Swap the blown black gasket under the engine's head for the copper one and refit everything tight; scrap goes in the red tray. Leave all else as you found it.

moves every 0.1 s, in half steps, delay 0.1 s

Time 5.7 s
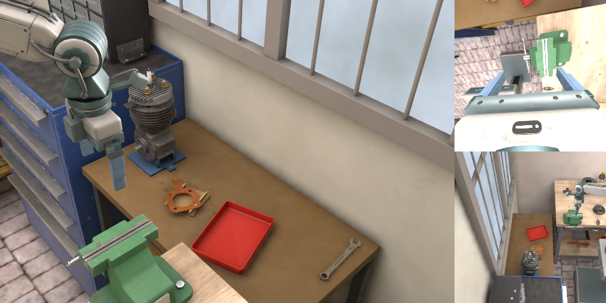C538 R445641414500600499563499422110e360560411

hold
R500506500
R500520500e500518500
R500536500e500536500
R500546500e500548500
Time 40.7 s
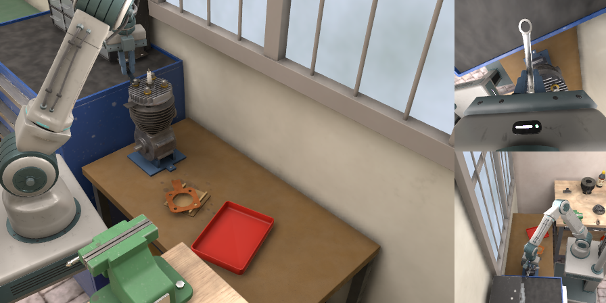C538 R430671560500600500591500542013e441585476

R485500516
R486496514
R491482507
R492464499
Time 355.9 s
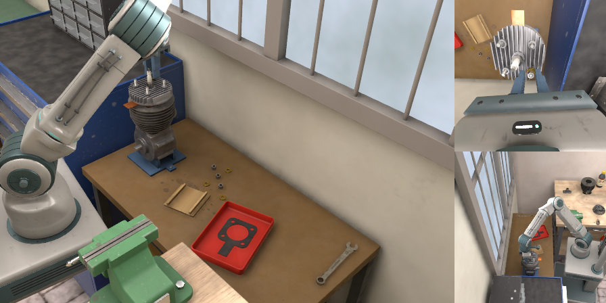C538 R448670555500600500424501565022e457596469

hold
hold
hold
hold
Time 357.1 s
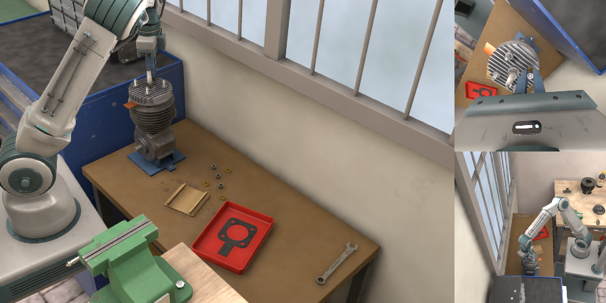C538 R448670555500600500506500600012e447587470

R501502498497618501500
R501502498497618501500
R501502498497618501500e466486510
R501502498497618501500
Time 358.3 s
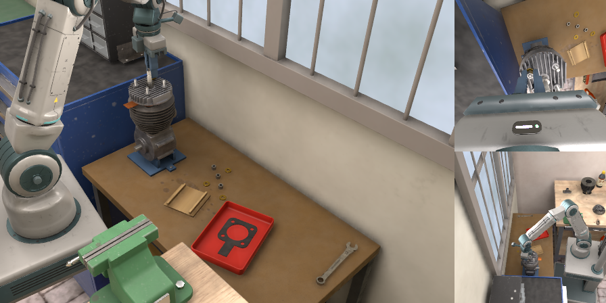C538 R448670555501600500547500412012e426578476

R498502499499616502500
R498502499499616502500
R498502499499618502500
R498502499499618502500
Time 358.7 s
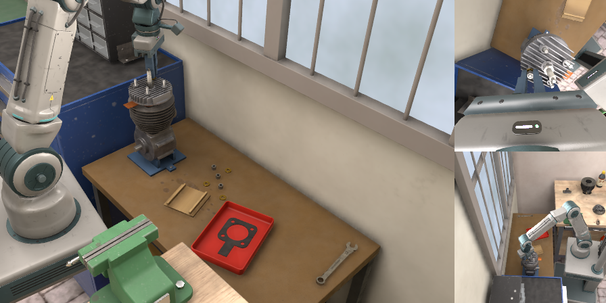C538 R448670555501600500468500405012e421578478

R500502500499618502500
R500502500499616502500
R500502500499610502510
R499502502499572502500
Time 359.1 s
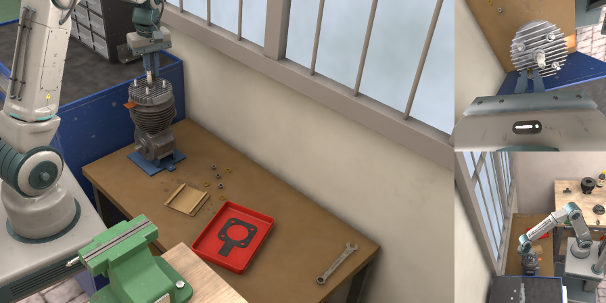C538 R448670555501600500413501451012e417577480

hold
R502500501500504500500
R501500498500492500500
R501500498500454500500e512500492
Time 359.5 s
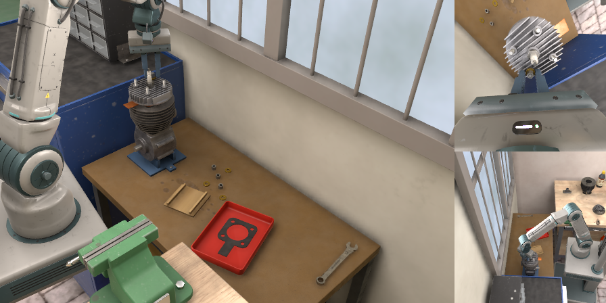C538 R448671555500600500402500480022e416577480

R500500500500410500500
R500498500502386501500
R500500500502382501500
R500500500500382500500
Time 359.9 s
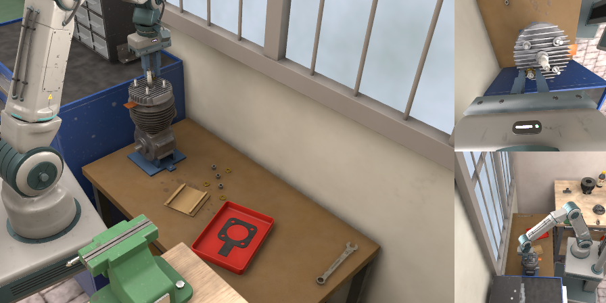C538 R448670555500600500431500427022e419577479

R500500500501382498500
R500500500501382498500
R499500497502382501500
R500500500500382500500e527504491
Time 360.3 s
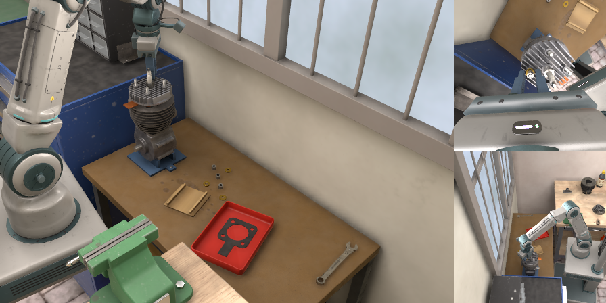C538 R448671555501600500507500400022e422578478

R500500500500382500500
R500498500500382500500
R500500500500382500500
R500500500500382500500
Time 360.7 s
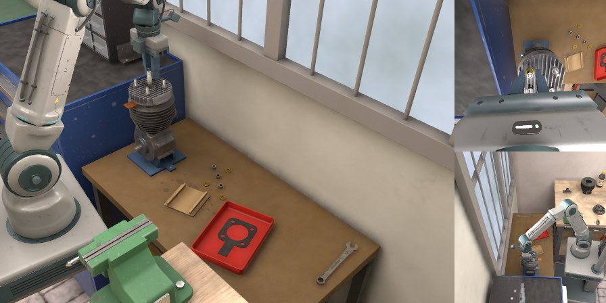C538 R448670555500600500579500438022e427579476

R500500500500382500500
R500500500502382501500e530512488
R500500500502382501500
R501500498500382500500
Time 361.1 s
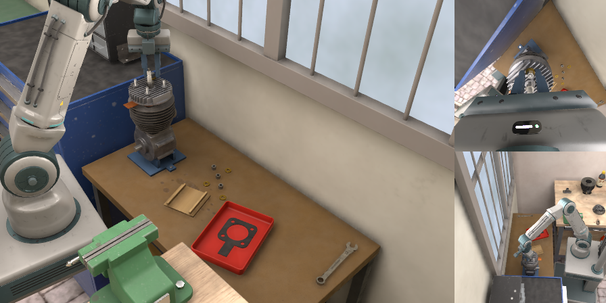C538 R448670555500600500600500507022e432580474

R500498500501382498500e539514489
R498500499501382498500
R501500498502382501500
R500500500500382500500
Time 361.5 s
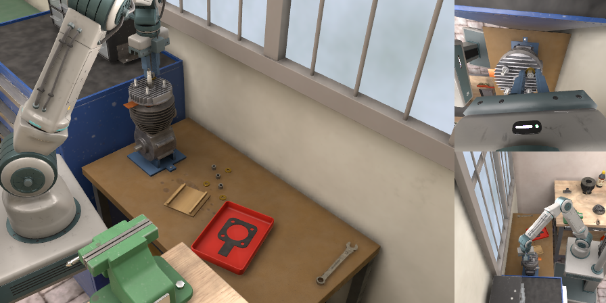C538 R448670555501600500554500584022e440583472

R500500500500384500500
R500500500500384500500
R501500498500382500500e553536491
R500500500502382501500
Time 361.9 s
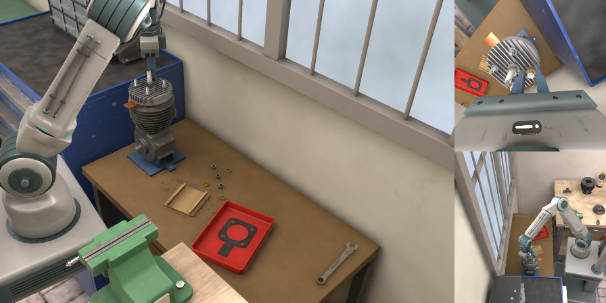C538 R448670555500600500475501597022e448588470

R500500500502390501500
R500500500500428500500
hold
R498500499500496500500
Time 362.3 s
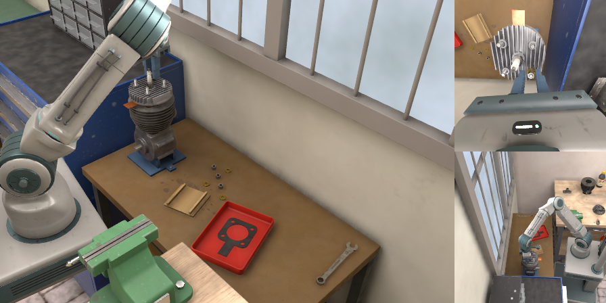C538 R448670555500600500422501563022e457595469

R500500500500500500478
hold
R500500500
hold
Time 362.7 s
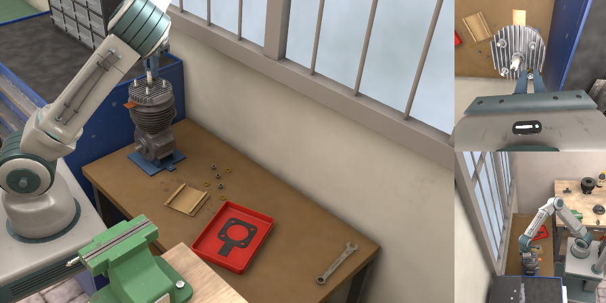C538 R448670555500600500422501562012e457595469

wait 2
R500500500500546500500
R500500500500594500500
R502500501500618500500
R503500499500618500500e455468506
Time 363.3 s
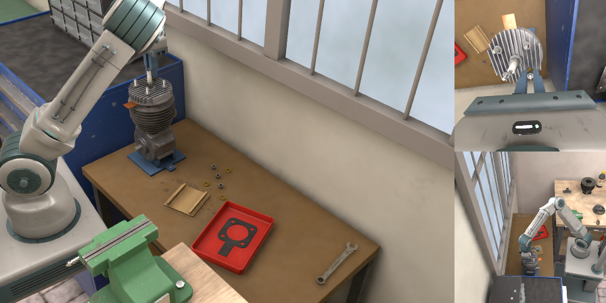C538 R448670555500600500444500583012e454592469

R503502499498618499500
R503502499498618499500
R503502499498618499500
R503502499498618499500
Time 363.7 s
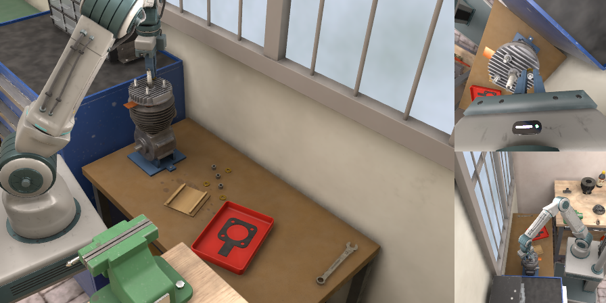C538 R448670555500600500514500599012e444586471

R503502499497618501500
R501502498497618501500e466486510
R501502498497618501500
R501502496497618501500
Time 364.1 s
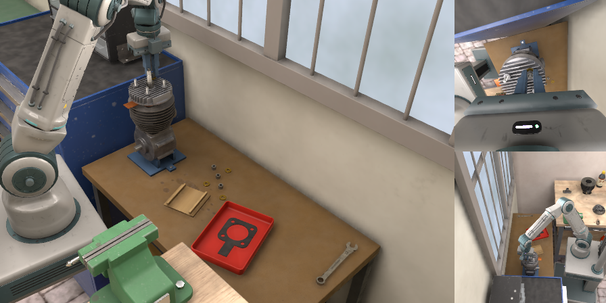C538 R448670555500600501588500547012e435582473

R501502496497618501500
R501502496497618501500
R501502498497618501500
R499502497497618501500e484496509
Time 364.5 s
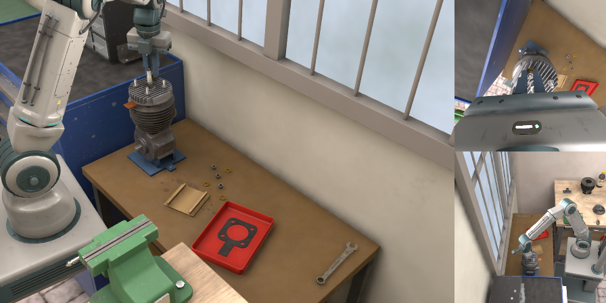C538 R448670555501600501594500467012e428579475

R499502497497618501500
R499502497499618504500
R499502497499618504500
R498502499499618502500
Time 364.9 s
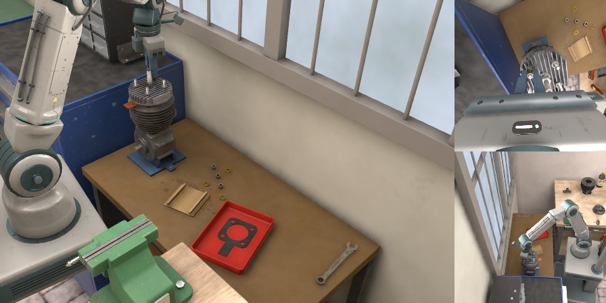C538 R448670555501600500548500412012e424578477

R498502499499618502500
R498502499499618502500
R500502500499616502500
R500502500499618502500
